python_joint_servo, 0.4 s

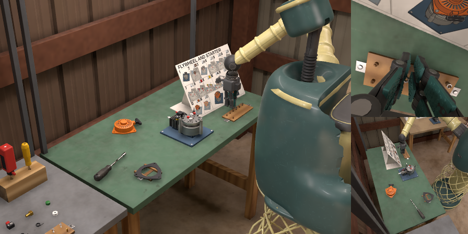R joints 134 57 13 108 -76 -49 32, 637 -499 50, -1 0 -100, -2 -100 0, 9. Torso joints 706. Base. Camera -509 1472 1279, 53 -69 -50, -79 -61 0
arm.servo_j([2.341, 0.994, 0.228, 1.890, -1.322, -0.861, 0.550])
arm.gripper.move(0.009)
torso.move(0.706)
base.move(0.000, 0.000, 0.000)

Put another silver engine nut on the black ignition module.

arm.servo_j([2.355, 0.994, 0.227, 1.894, -1.314, -0.873, 0.530])
arm.gripper.move(0.000)
